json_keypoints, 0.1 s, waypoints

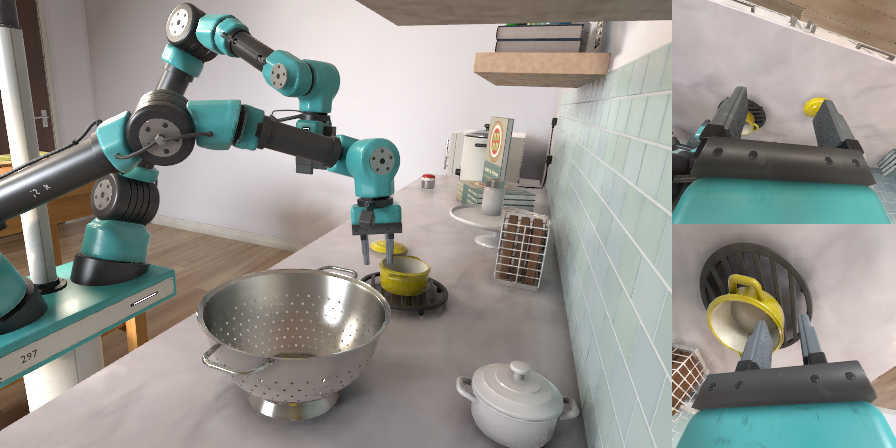R 742 163 82, 14 -4 -99, -93 -34 -11, 34. L 533 286 226, -1 -2 -100, -7 100 -2, 82. Camera 971 -619 377, -37 89 -28, 92 39 5
{"right": {"points": [725.9, 167.9, 201.0, 767.4, 172.8, 85.3, 716.9, 154.2, 79.1]}, "left": {"points": [534.9, 288.3, 345.8, 529.8, 336.7, 224.8, 536.9, 235.0, 226.8]}}

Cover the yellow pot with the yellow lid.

{"right": {"points": [706.2, 140.1, 237.1, 754.5, 148.1, 122.2, 690.6, 124.4, 114.2]}, "left": {"points": [563.5, 316.6, 320.5, 548.7, 358.0, 198.8, 568.1, 263.1, 202.8]}}
